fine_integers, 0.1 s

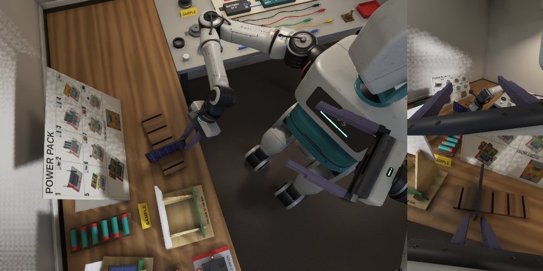R 480 -281 53, 49 -10 -86, -18 -98 0, 30. L 339 -9 437, 37 -93 -2, -90 -37 23, 128. Base. Camera 631 16 895, -24 -31 -92, -80 59 1
48005,-28064,5261,29702,-2753,8017,2994,33906,-947,43714,15672,-8111,13074,12800,0,0,0

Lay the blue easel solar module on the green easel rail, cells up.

48112,-28106,4816,29709,-2742,8052,0,33896,-947,43735,15674,-8109,13070,12800,5,-1,0
